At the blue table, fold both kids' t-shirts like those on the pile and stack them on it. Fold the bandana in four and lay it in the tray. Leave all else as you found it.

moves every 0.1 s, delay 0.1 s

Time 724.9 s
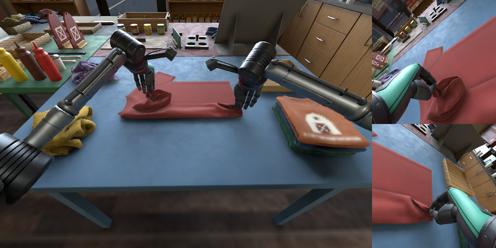C545 R543586357500600500538500593000t516544622i520558627m503553625r488548622l472550609e598549278 L467583376500600500506500400000t510450620i518443626m503442627r488451622l472449609e424561283 E500530

R500503501 L500507508
R500502501l500501500 L500506507i502521491
R500501502t502517491i500485493m501497497r499505500l499505501 L500504505t507489494i502514494m501507495r499495500l499495500
R500501502t500497499i501500498m501508500r500510500l499514501 L500502504t506501501i503508497m501504497r500494500l500495500
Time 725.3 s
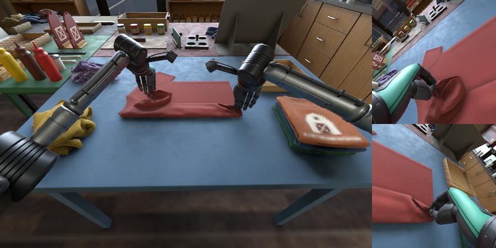C545 R543587357500600500538500593000t516544622i520558627m503553625r488548622l472550609e598550278 L467586379500600500506500400000t510450620i518443626m503442627r488451622l472449609e425561284 E500530

R500501502t499482502i501511499m501512500r500520500l500516500 L500501503t505518504i503495499m501495498r500488500l500488500
R501500503t499478502i501511499m500514500l501513500e500497501 L500501503t504515505i501499500m501500499r500494500l500494500
R501499503t499480502i501511500m500511500e500496501 L501500504t504521504i500493500m501494499r500491500l501493500
R501499504t499492501i501504500m500505501r500505500l501506500 L501500504t501508501i500497500m500498500r500496500l501496500
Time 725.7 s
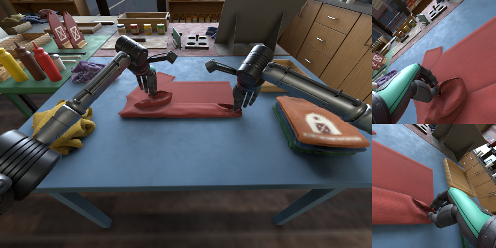C545 R543587358500600500538500593019t515531624i521566625m504564625r487565622l472566610e597549278 L467587381500600500506500400007t515462623i521441625m504440625r487441622l472439609e427561284 E500530

R501500504t500499500r500502500 L501500504t500508500i500492500m500492500r500492500l500492500
R501500505i500499500 L500500505t499507500i500491500m500491501r500490500l500491500
R502499505t500501500 L500499506l500491500
R502499506 L501499506r500495500
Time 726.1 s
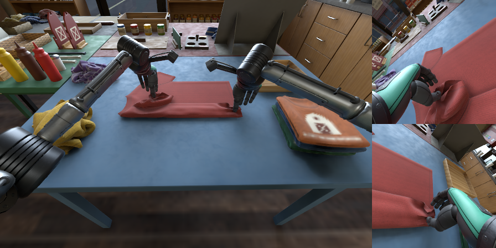C545 R543588360500600500538500593031t515524624i521570625m504570626r487570622l473571610e597549279 L467587383500600500506500400026t515474624i521433625m504433625r487433622l472431610e428560285 E500530

R501500507 L501500507
R501500508501499500500 L501500509
R502499510501497500500 L501499511500501500500
R503499512500496500500 L501499513
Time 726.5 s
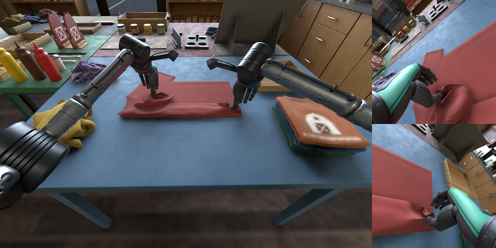C545 R544588363500600500537500593030t515524624i521569625m504570626r487570622l473572610e596549280 L467587386500600500506500400034t515478625i521429625m504429626r487428622l473426609e431557287 E500530

R502499513500496500500 L501499514500501500500
R502500514500495500500 L502499513500502500500
R502500515500494500500 L501499513501502500500
R502499515500494500500 L501500512501502500500
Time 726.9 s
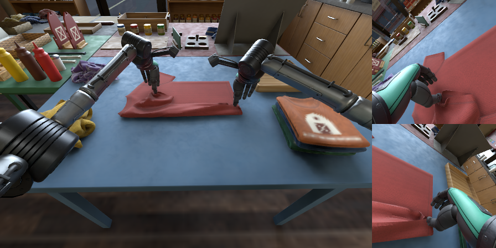C545 R545588369500600500531500595030t515524624i521569625m504570626r487570622l473572610e594549281 L468587392500600499504499400034t515478625i521429625m504429626r487428622l473426609e437552289 E500530

R502499515501494500500 L501499509
R501499514501493501500 L501498507500501500500
R500495514500493500500 L500495505500502500500
R500490515500492500500 L500491503500502500500
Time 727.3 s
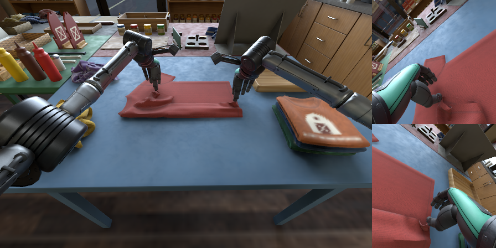C545 R546587376500600500520500598030t515524624i521569625m504570626r487570622l473572610e590548283 L468586396500600499502499400034t515478625i521429625m504429626r487428622l473426609e444546291 E500530

R499484516501490500500 L498486503501502500500
R499480516501490500500 L498481503501502500500
R497477516500490500500 L498478502500502500500
R497477514500490500500 L498479501500502500500
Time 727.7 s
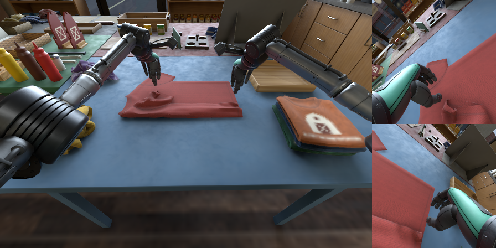C545 R545582382500600500508500600030t515524624i521569625m504570626r487570622l473572610e587545285 L467581398500600500499500400034t515478625i521429625m504429626r487428622l473426609e444543292 E500530

R498480511501491500500 L499482501500502500500
R499485508501494500500 L499486501
R499491505500497500500 L500491500
Re499495501
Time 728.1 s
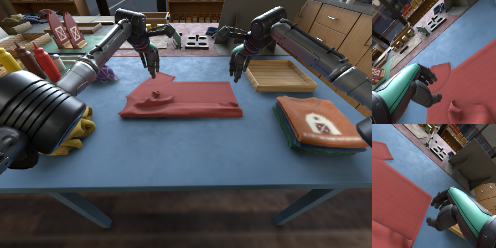C545 R544573388500600500495500600030t515524624i521569625m504570626r487570622l473572610e582540288 L467573398500600500496500400034t515478625i521429625m504429626r487428622l473426609e446537292 E500530

hold
hold
hold
hold
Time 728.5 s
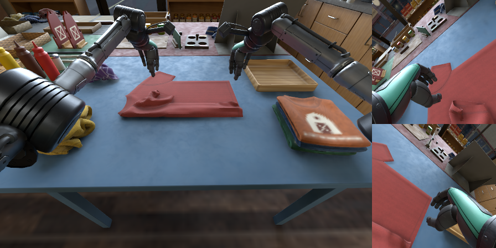C545 R544572388500600500495500600030t515524624i521569625m504570626r487570622l473572610e582539288 L467572398500600500496500400034t515478625i521429625m504429626r487428622l473426609e445537292 E500530

hold
L499499500
hold
L500499499
hold
